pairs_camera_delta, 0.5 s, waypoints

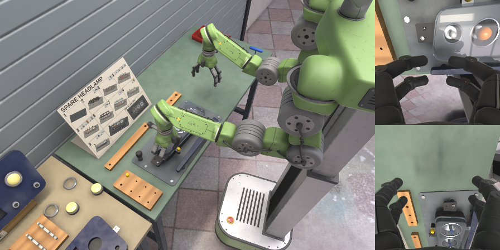R 97 -246 1406, -1 62 79, 83 44 -34, 114, tips 19 -65 147, 18 65 147, -18 65 147, -18 -65 146. L -85 110 1161, 0 61 79, 60 -63 49, 29, tips 19 23 131, 18 -22 131, -18 -22 130, -18 23 130. Base. Camera 1094, 0 -61 -79

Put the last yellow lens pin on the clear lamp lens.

R: position x=-1 y=+0 z=+0 rotation rx=+0.0 ry=+0.1 rz=-0.1 grip=+1 thumb thumb_x=+0 thumb_y=-1 thumb_z=+0 index index_x=+0 index_y=+0 index_z=+0 middle middle_x=+0 middle_y=+0 middle_z=+0 ring ring_x=+0 ring_y=+0 ring_z=+0 | L: position x=-145 y=+62 z=-35 rotation rx=-0.1 ry=-1.1 rz=-1.5 grip=+1 thumb thumb_x=+0 thumb_y=+0 thumb_z=+0 index index_x=+0 index_y=+0 index_z=+0 middle middle_x=+0 middle_y=+0 middle_z=+0 ring ring_x=+0 ring_y=+0 ring_z=+0 | base forward=+0 left=+0 turn_left=+0.0
